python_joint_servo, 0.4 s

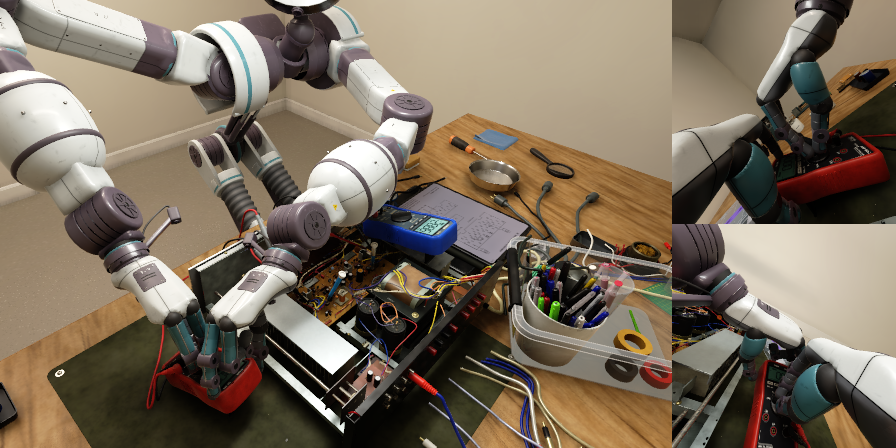R joints 52 119 -48 115 151 8 -33, 616 -642 86, 37 6 -93, 92 -16 36, 0, tips 21 49 153, 30 66 153, 6 69 153. L joints 120 -22 -93 61 54 -25 22, 685 -625 81, 30 -40 -86, -15 88 -46, 50, tips 19 -8 153, 21 -103 154, 9 -55 83. Torso joints 273. Camera 1039 -831 667, -52 61 -60, 74 67 5
right.servo_j([0.903, 2.081, -0.840, 2.009, 2.641, 0.135, -0.574])
right.gripper.move(0.000)
right.move_thumb(0.021, 0.049, 0.153)
right.move_index(0.030, 0.066, 0.153)
right.move_middle(0.006, 0.069, 0.153)
left.servo_j([2.101, -0.377, -1.618, 1.059, 0.944, -0.444, 0.379])
left.gripper.move(0.050)
left.move_thumb(0.019, -0.008, 0.153)
left.move_index(0.021, -0.103, 0.154)
left.move_middle(0.009, -0.055, 0.083)
torso.move(0.273)

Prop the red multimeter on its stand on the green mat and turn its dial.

right.servo_j([0.711, 2.161, -0.745, 2.056, 2.837, 0.303, -0.499])
right.move_thumb(0.023, 0.054, 0.152)
right.move_index(0.030, 0.064, 0.154)
left.servo_j([2.105, -0.387, -1.622, 1.045, 0.963, -0.449, 0.369])
left.gripper.move(0.035)
left.move_thumb(0.021, -0.014, 0.153)
left.move_index(0.021, -0.101, 0.154)
left.move_middle(0.009, -0.055, 0.089)
